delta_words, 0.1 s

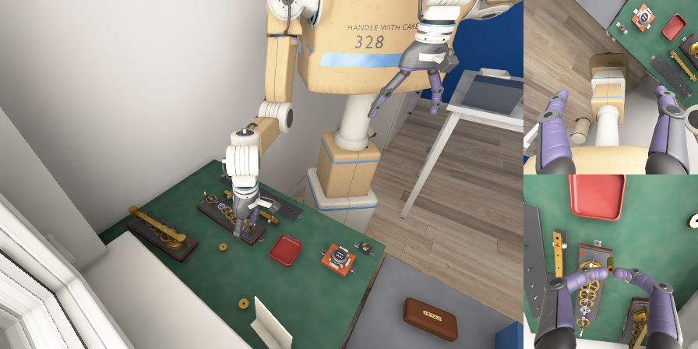R -48 542 416, -1 100 1, -47 0 -88, 6, tips 0 -12 129, 0 11 130. L 328 258 532, 0 100 0, -100 0 -7, 126, tips 0 75 146, 0 -74 147. Base. Camera 1448, -2 64 77, 100 2 0

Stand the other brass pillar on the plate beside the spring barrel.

R left 1 tipaway 0 close 4t500502498i500498499 L left 1 near 1 tipaway 0 B498505491
